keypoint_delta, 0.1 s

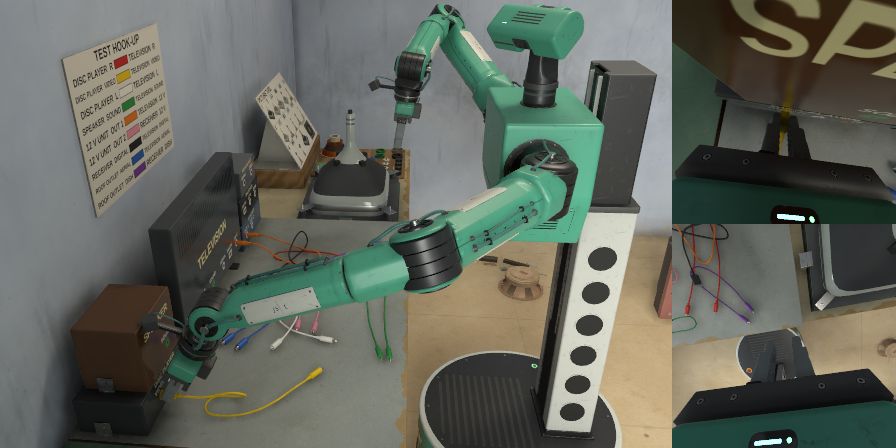R 160 539 1591, -15 99 1, 12 0 99, 22. L -324 768 864, -50 87 6, 11 0 99, 11. Base. Camera 809, -1 44 90, 100 2 0

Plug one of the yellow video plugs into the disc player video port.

R500500500 L501500501502499511500500489 B500500500
